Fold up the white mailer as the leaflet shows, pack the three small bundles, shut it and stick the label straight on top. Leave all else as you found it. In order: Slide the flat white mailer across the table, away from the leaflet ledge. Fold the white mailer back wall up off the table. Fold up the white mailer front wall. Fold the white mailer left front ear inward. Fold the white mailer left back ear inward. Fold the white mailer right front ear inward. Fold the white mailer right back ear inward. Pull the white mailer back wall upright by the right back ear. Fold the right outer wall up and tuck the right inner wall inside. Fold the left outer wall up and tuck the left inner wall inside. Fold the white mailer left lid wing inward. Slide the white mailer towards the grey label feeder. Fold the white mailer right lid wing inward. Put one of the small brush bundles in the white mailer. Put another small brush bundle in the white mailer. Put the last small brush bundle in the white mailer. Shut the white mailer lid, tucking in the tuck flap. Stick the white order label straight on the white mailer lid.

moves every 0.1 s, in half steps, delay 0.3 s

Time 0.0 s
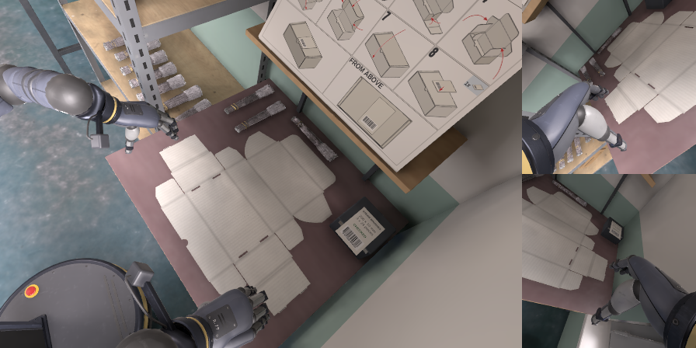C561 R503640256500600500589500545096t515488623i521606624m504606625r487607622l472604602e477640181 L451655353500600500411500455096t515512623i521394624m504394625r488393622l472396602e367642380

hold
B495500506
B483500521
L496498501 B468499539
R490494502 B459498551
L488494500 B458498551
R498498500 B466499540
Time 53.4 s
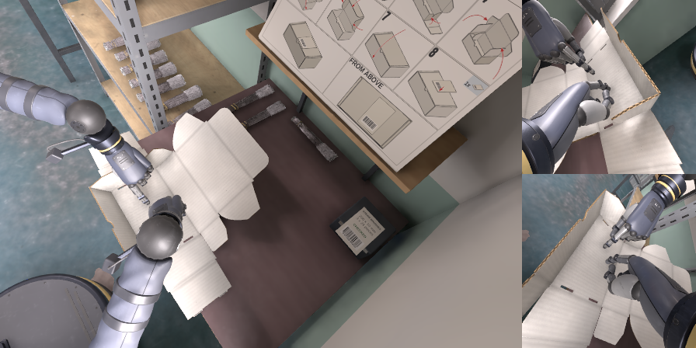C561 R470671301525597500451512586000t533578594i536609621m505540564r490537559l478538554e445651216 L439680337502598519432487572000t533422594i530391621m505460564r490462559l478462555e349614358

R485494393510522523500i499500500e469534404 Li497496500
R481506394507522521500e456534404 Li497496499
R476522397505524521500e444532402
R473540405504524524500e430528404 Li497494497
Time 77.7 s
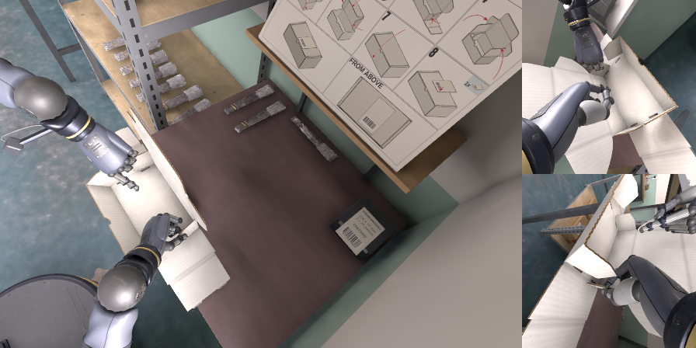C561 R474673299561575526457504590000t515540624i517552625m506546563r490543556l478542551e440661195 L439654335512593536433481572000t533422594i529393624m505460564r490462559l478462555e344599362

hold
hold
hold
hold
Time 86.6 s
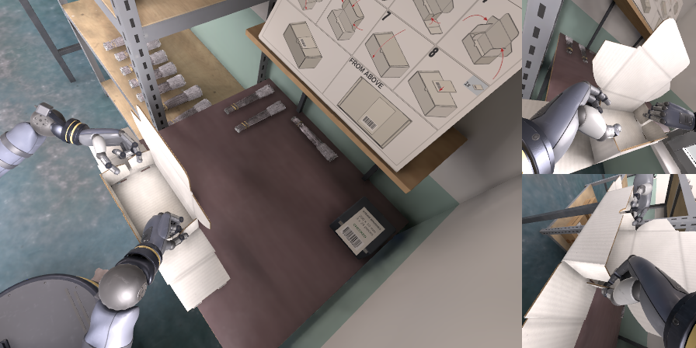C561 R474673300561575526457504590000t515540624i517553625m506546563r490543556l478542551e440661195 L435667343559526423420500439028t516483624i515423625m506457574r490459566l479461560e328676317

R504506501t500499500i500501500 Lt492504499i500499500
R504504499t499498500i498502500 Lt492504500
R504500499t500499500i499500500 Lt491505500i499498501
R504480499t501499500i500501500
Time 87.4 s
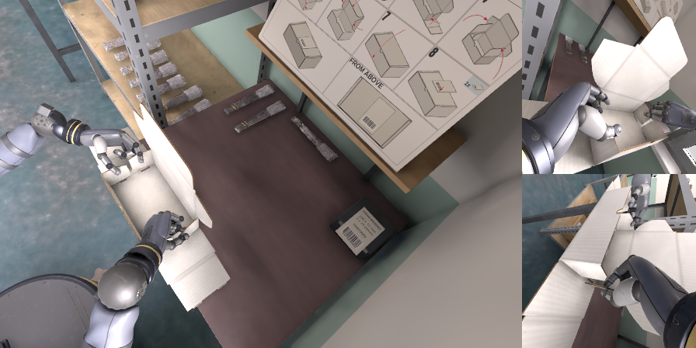C561 R475670300560576525457505590000t515537624i516555625m506546563r490543556l478542551e441660196 L435667343559526423420501439030t516484625i515421626m506457574r490459566l479461560e328676317

R486484460523500519500m500500504r500499505l501499503 Li499501499
R486502448528500522500t500487500i500513500r500499505l500500503
R489514443530502522500t500497500i500503500m500500502r500500504l500500502 Lt490504499
R491526443532502521500t500491500i500508500m500500502e444528414
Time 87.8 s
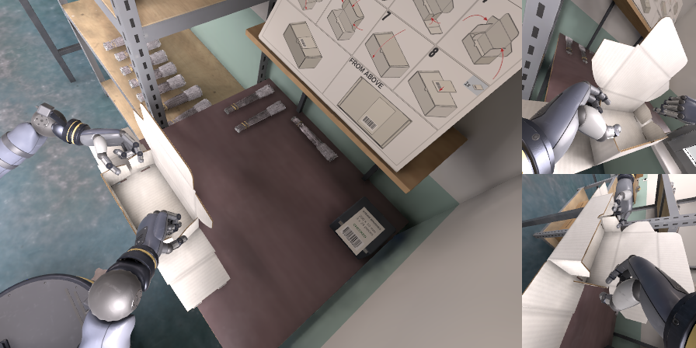C561 R473661295555577532457493590014t515526624i515567625m506544569r490540561l478540556e442659190 L435667343559526423420501439029t516484624i515422625m506457574r490459566l479461560e328676317

R493534440531502519500t500497500i500503500m500500504l500500501 L497516496
R494538438531504519500t500488500i500511500r500500501l500500501 Lt490504499
R496542436533504519500t500497500i500503500m500500503 Lt489505499
R500546435533504517500t500491500i500509500 Li498500500
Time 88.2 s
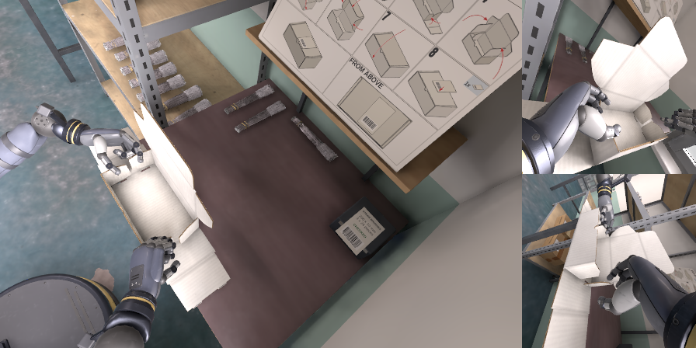C561 R470664284544576548461468586026t515518624i515575625m506544571r490540565l478540558e435663176 L435667343559526423420501439029t516484624i515422625m506457574r490459566l479461560e328676317

R504550435533506515500t500497500i500503500e413526459
R506556436533506515500t500489500i500510500l501499501
R508560436535506515500t500497500i500502500
R512562437536506512500t500490500i500509500
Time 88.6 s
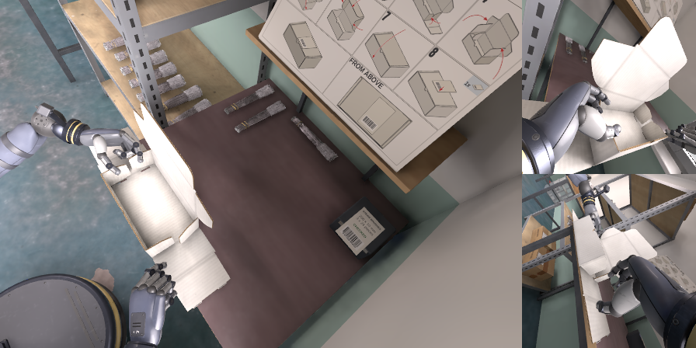C561 R470673270536567564469443576039t515510624i515584625m506544574r490540566l478540559e420666159 L435667343559526423420501439029t515484624i515422625m506457574r490459566l479461560e328676317

R515564441534504513500t500488500i500512500
R514550457526502510500 Lt489505499i499501500
R508532476517502505500
R505514493
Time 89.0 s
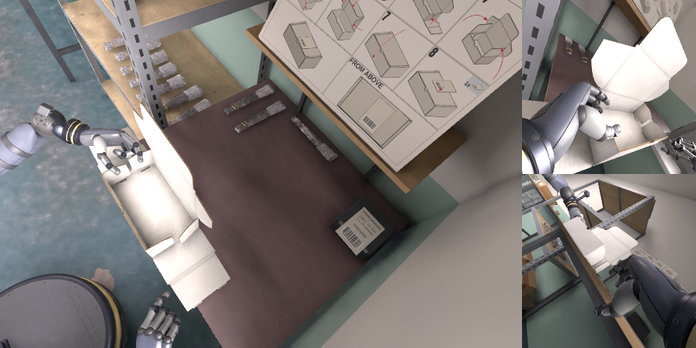C561 R472686256534552579480422560052t515501625i515593626m506544575r490540566l479539560e399675161 L435667343559526423420501439029t515484624i515422625m506457574r490459566l479461560e328676317

hold
hold
Li500500501
hold
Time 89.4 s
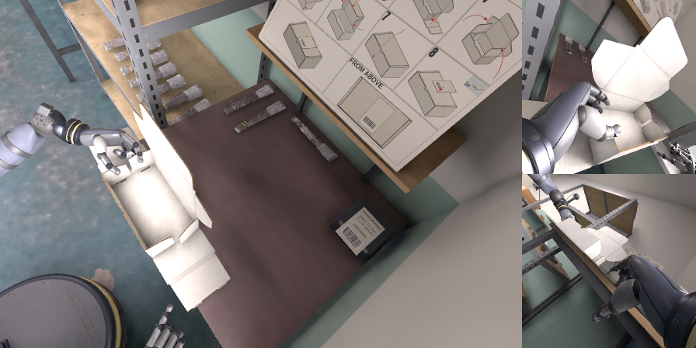C561 R473691251533544583483416551065t515492624i515601625m506544575r490540566l479539560e394678166 L435667343559526423420501439029t515484624i515423625m506457574r490459566l479461560e328676317

hold
R498500502 Li500501499
R496498503 Li499501499
hold
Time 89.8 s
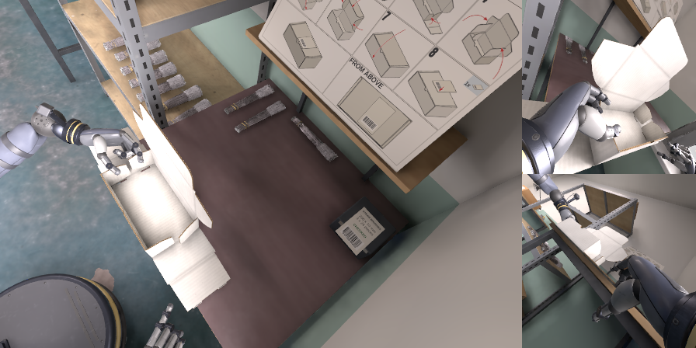C561 R473691251533544583483416551065t515492624i515601625m506544575r490540566l479539560e395678166 L435667343559526423420500439030t515484624i515422626m506457574r490459566l479461560e328676317

hold
R502506502
R514538510
R525564520
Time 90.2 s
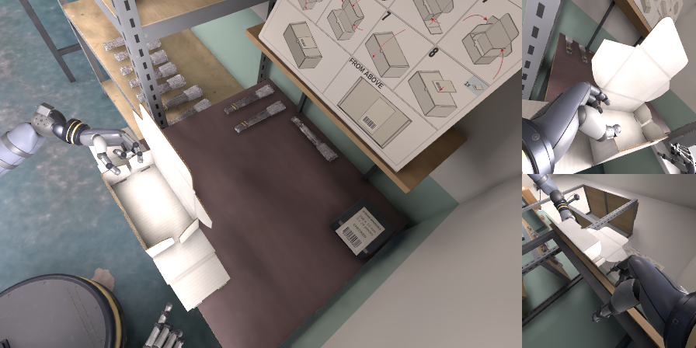C561 R473691251533545583483416552065t515492624i515601625m506544575r490540566l479539560e394678166 L435667343559526423420500439029t515484624i515423625m506457574r490459566l479461560e328676317

R533542529500498502500
R535500529498494502500t500503500i500497500 Lt488505498
R525464520497488505500t500503501i500497501m500500499e551486492
R514444510495482507500t500510502i500491502m500500497r500500498l500501498 Li499499499
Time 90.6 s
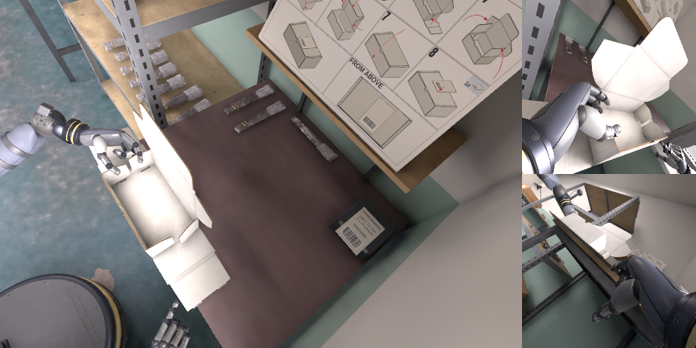C561 R477699255532544584484415551065t515492624i515601625m506544575r490540566l479539560e399679174 L435667343559526423420500439029t515484624i515423625m506457574r490459566l479461560e328676317

R506438511495480507500t500518502i500483503r500500497l501500497
R501442518497478507500t500517501i500484502m500500497r500500497l501500497
R497444523497478507500t500515500i500486500m500500497r500500497l501500497 Lt489506499i499500500
R498446525495480507500t500506500i500495500m500500497r500500497
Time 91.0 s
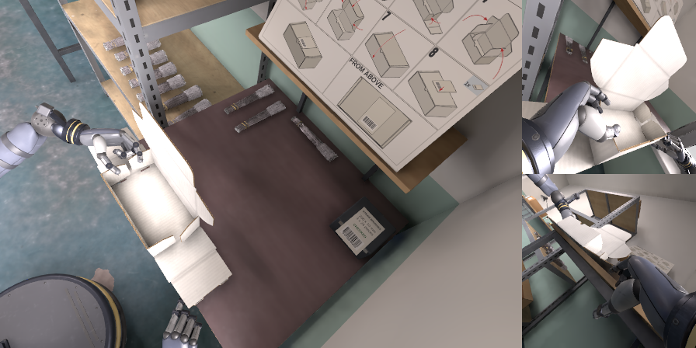C561 R481691258522547585481416551054t515499626i515593627m506544573r490540565l479539558e407677172 L435667343559526423421500439029t515484624i515423625m506457574r490459566l479461560e328676317

R496448527493480507500t501506499i501496499m500500497r500500497l500500498
R495448531493480507500t500496498i500506497m500500502r500501504l499500503 Li500500501
R491452536491482507500t499490498i499514496m500500506l499501504
R488458540487484508500t499507499i498499497e546474507 Lt489505499
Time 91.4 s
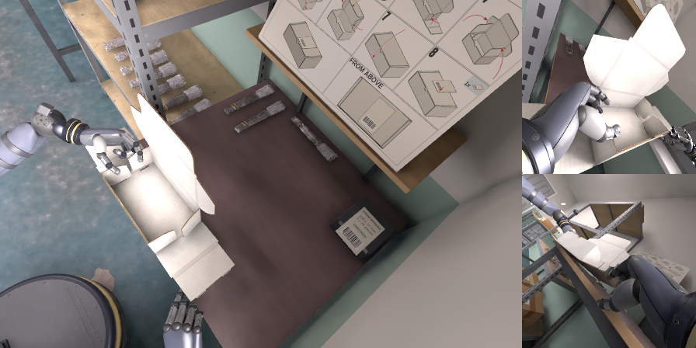C561 R479677263504551586477417551028t515517627i516575628m506544568r490540561l479539555e420671171 L435667343559526423420500439030t515484624i515422625m506457574r490459566l479461560e328676317

R488460542485484508500t500502499i499502497r500500502l500500502
R489460544485484508500t500500499i499504498l501499501 Li499502500
R485466549485484508500i500510500 Lt490503499
R482472553483484509500t500499500i500506501 Lt490502499
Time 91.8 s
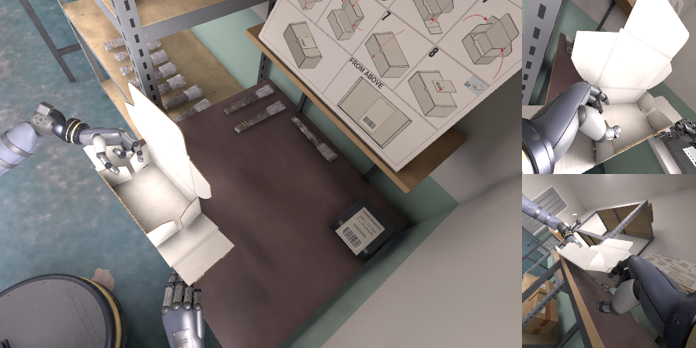C561 R477669270491558581475420554029t515516625i514577624m506544574r490541565l478540559e427668172 L435667343559526423420500439032t514486624i515421626m506457574r490459566l479461560e328676317

R480478556481484509500
R480480556483482507500i501501501 Lt490502499i500502499
R484490555483480507500i500501501 Lt490502499
R490502552481478509500i500501501 Lt490502499
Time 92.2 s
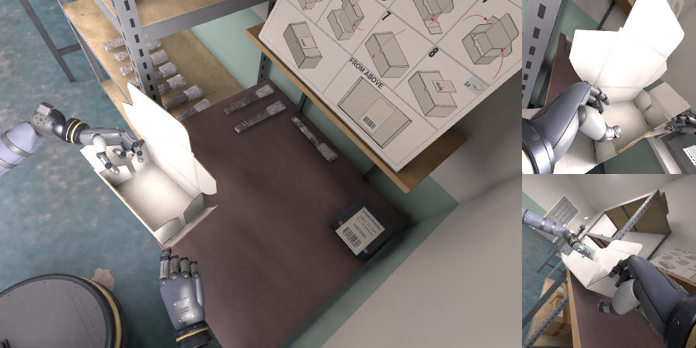C561 R473662281478566572473425561034t515514624i514582624m506544574r491540566l479539559e437662178 L435667343559526423420500439031t514486624i515422626m506457574r490459566l479461560e328676317

R489514548480482503500i500501501 Lt490502499
R487522545479488495500t500502500 Lt490502499
R481526535478492491500t501506500i501500501m500500499r500500499 Lt490500499
R489520520482498489500t501510499i501490499m500500497r500500497l500500498 Lm500499501
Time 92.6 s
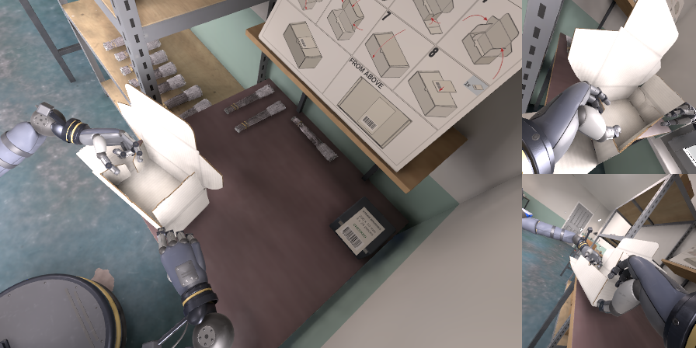C561 R469661291464573558467432566030t515515624i515576624m506544574r491540566l479539559e445656191 L435667343559526423421500439031t515485624i515422625m506457574r490459566l479461560e328676317

R497516507489500492500t500509499i500488499l500500497
Rt500497500i499501500m500500501r500500501l500500501
Rt499494501i498506501l500500502 L502516498500502500500i500501501
Ri499508501m499500503
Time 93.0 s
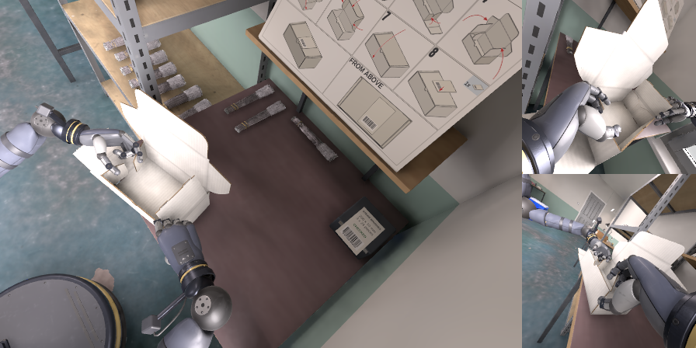C561 R466665296467583545460444573019t516524624i516571624m507544572r491540564l479539558e448652198 L435667343559526423421500439030t515484624i515422625m506456575r490459566l479461560e328676317

hold
Rt500499500i499504500 Lt490501499i500502500
R502500498502502502500m500500501
R508496485514510502500e491512467 L499516496
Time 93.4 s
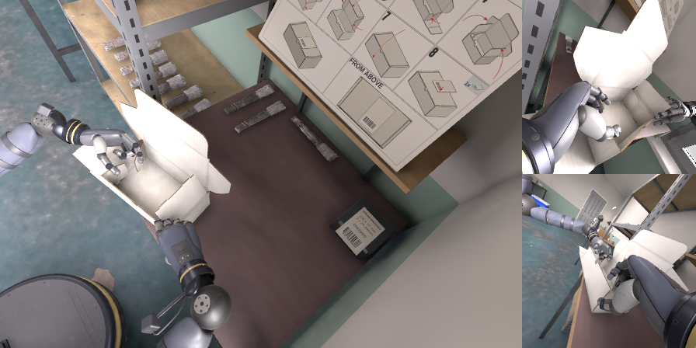C561 R466666296467583545460445573027t515518625i515576626m506544574r491540566l479539560e448652198 L435667343558526423420500440030t515484624i515422626m506456575r490459566l479461560e328676317

R516490471525516502500i499501500e480524449 Lm499500500
R517488465527518502500
R521492464527520502500i500498500 L497516496i499500499
R531502463526520498500i501497500m500500499 L497516496498500500500m500500499
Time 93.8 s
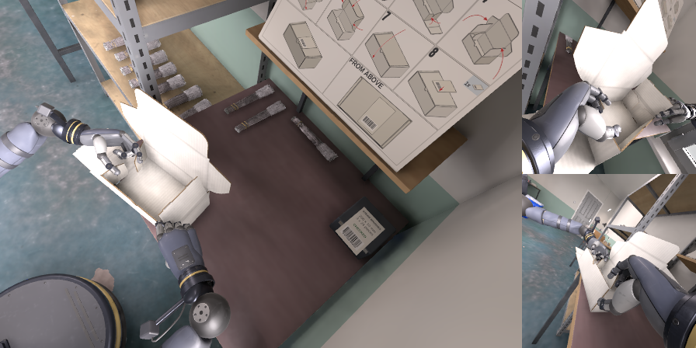C561 R467665294469580552464439571029t515518625i515579626m506544575r491540566l479539560e447653195 L435667343558526423420500440029t515484624i516423626m506456575r490459566l479461560e328676317

R540512461525520494500
R546522458525520492500 L499516494498500502500i498499500
R548534460523522490500t500504500i500495500 Lt491502499
R547544464520524489500t500506499i500495499m500500499 Lt491503499i498499500
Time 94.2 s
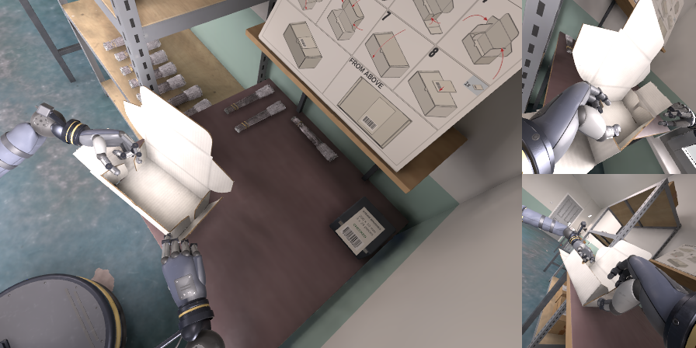C561 R475663285480566573474425561028t515517625i515577626m506544575r491540566l479539560e438661183 L435667342558525423420499439028t515483624i516424625m506456574r490459566l479461560e328676317

R542550471518522487500t500501500i500499500m500500499 Li498499500
R529540481513516490500t500503499i500496499
R519524491507510495500t501511498i501488498m500500498r499500498l500500498 Lt492504499
R510512496t500501500i500499500m500500501r499500500l501500500
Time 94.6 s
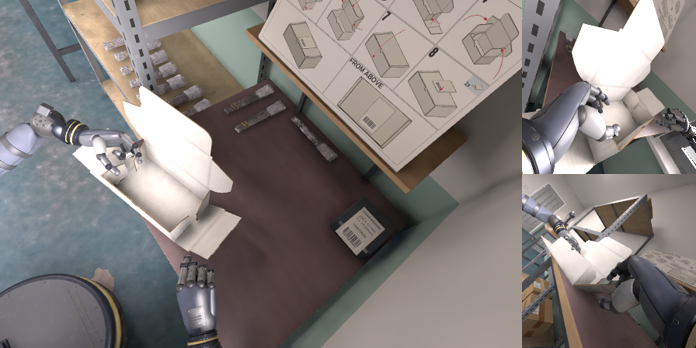C561 R485672278499554584476418552021t515522624i515573625m506543574r491540566l479539560e430668182 L435667342558526423420499439028t514483624i515423625m506456574r490459566l479461560e327676317

Rt500497501l500500501
Ri499506501r500500501l500500501 Li499499500
Lt493504500
R494494503495500497500
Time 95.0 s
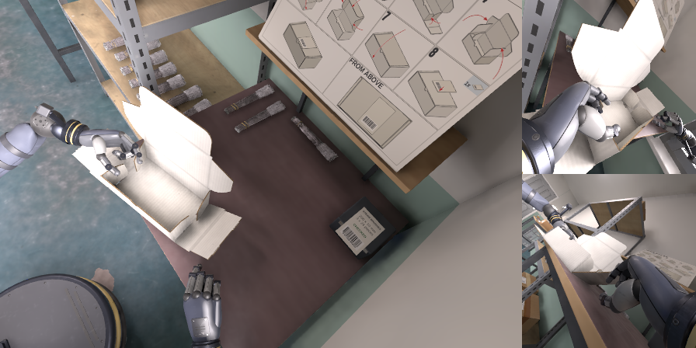C561 R488675276504551586477417550017t515524624i516570625m506543574r490540566l479539559e429669183 L435667342558526423420499440029t514483624i515422625m506456574r490459566l479461560e327676316

R477478508486500488500e505490465 Lt493504500
R463464512477500479500e510482448
R462460518472500476500
R468464529472498474500 Lt493504499
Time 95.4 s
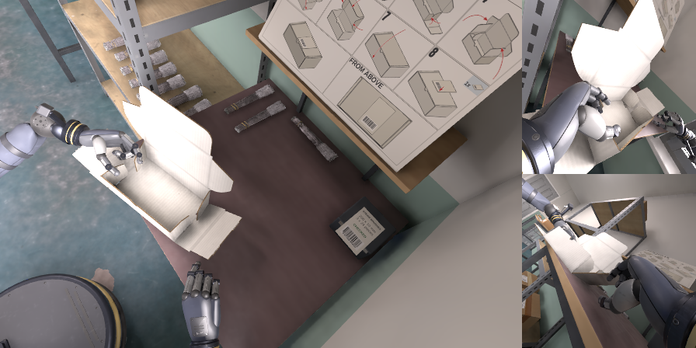C561 R486673277506554584473420554021t515522624i515572625m506543574r490540566l478539560e429668179 L435667342558526423420499440030t515484625i515422626m506456574r490459566l479461560e327676316

R476470538472498474500
R481476546472500476500t500502500
R486478551472500476500t500508499i500494499m500500499r500500499l500500499
R491480556472498476500t500502500i499500500m500500499r501500500l501500500 L498516498
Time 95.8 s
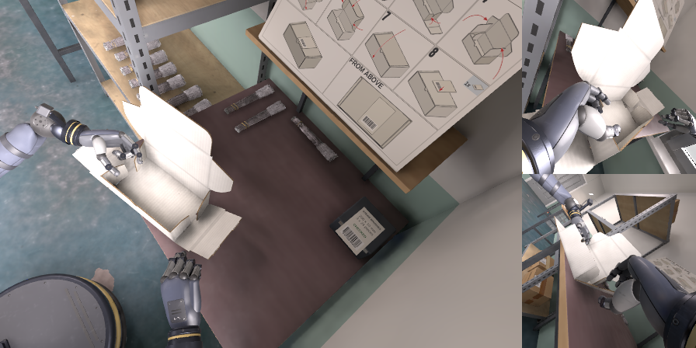C561 R479665282518569570459440569021t515522624i515572625m506543574r490540566l478539560e435662173 L435667342558526423420499440030t515484625i515422626m506456574r490459566l479461560e327677316

R496482561472500476500t501509498i501492499m500500499r500500499l501500499
R498486565472500474500t500498500i500501500m500500501r500500501l500500501 Li498500499
R503490568472500474500
R511496571472500474500t499497501i499502501
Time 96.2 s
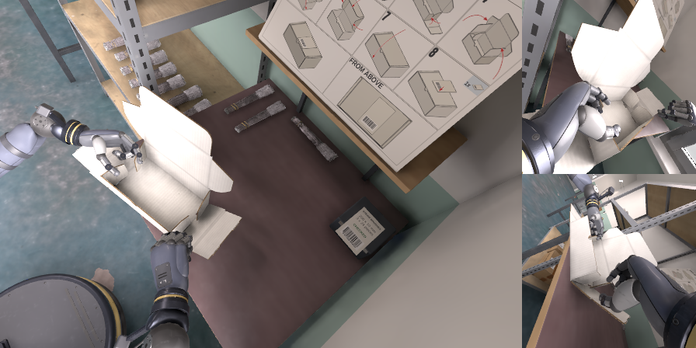C561 R477661292529577557451461578015t515526624i515570625m506543573r490540566l479539559e443656177 L435667342558526423420499440030t515484624i515422626m506456574r490459566l479461560e327677316

R522502574472500476500t500506499i500494499m500500499r500500499l500500499
R527508569474500478500t500501500i500498500m500501500r500500499l501500500 Li498499500
R522510551481500483500m500501500
R515508530488500490500t500497501m500500501
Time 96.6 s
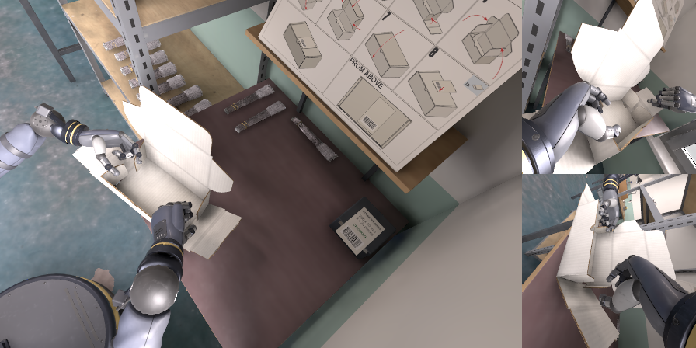C561 R479660306545580540446489583016t515526624i515569625m506543574r490540566l478539560e451649194 L435667342558526423420499440029t515484624i515423625m506456574r490459566l479461560e327677316

R508506513 Lt494504499
Li499499500
R502502502
hold
